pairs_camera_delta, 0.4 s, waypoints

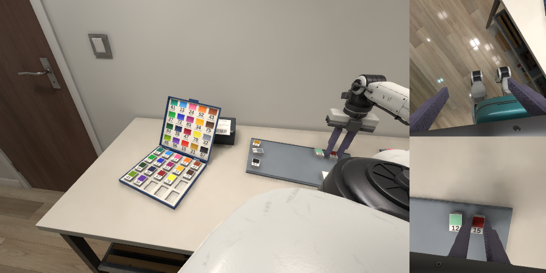R 485 61 694, 0 82 57, 95 18 -27, 25. L -236 157 54, 0 82 57, 57 -47 67, 128. Base. Head -55 35. Camera 478, 0 -82 -57

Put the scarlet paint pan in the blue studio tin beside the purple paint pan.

R: position x=-5 y=-14 z=-11 grip=-6 | head pan=+0.1 tilt=+0.0
